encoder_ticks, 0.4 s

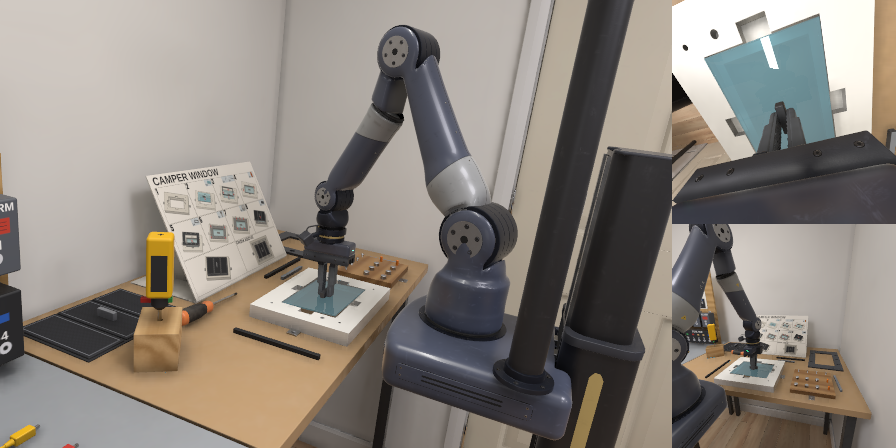R joints 15 38 112 2 33 -108, 382 -85 43, -4 3 -100, 100 2 -4, 11. Torso joints 532. Base. Camera -28 899 481, 37 -90 -25, -91 -40 11
2224,2482,3321,2070,2421,817,11,532,0,0,2048

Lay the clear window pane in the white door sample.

2215,2488,3346,2053,2358,840,0,532,0,0,2048
